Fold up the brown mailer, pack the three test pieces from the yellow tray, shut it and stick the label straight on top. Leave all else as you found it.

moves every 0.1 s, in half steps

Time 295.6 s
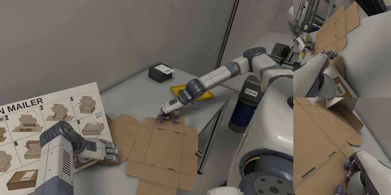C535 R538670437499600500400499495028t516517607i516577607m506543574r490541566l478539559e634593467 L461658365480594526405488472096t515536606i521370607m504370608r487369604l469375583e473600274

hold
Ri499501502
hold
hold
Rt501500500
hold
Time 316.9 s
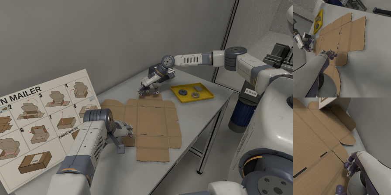C535 R514663484500600500403500476028t516517607i516577608m506543574r490541566l478539559e612594469 L477653384470594513429487431096t515536606i521370607m504369608r487369604l469375583e471594282

hold
hold
hold
hold
hold
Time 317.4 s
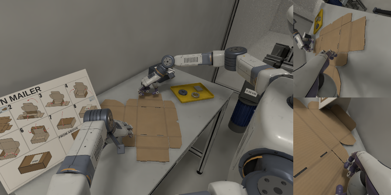C535 R514663484500600500403500476028t516517607i516577608m506543574r490541566l478539559e612594469 L477653384470594513429487431096t515536606i521370607m504369608r487369604l469375583e471594282

hold
hold
hold
hold
hold
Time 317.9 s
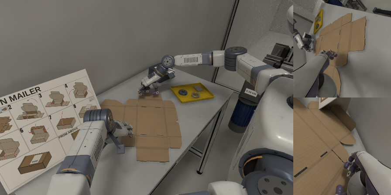C535 R514663484500600500403500476028t516517607i516577608m506543574r490541566l478539559e612594469 L477653384470594513429487431096t515536606i521370607m504369608r487369604l469375583e471594282

hold
hold
hold
hold
hold
